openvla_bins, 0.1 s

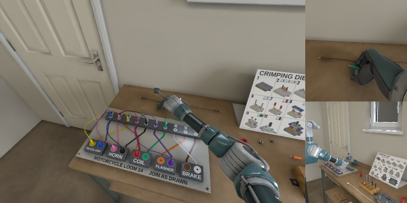R 46 23 819, -47 41 78, 50 -60 62, 6, tips 18 32 106, 18 62 108, 6 44 74, -10 40 66, -22 39 59. Base. Camera 1430, 0 -72 -69

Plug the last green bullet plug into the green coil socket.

128 128 128 128 128 128 7 128 128 128 128 127 128 128 128 128 128 128 128 128 128 128 128 128 128
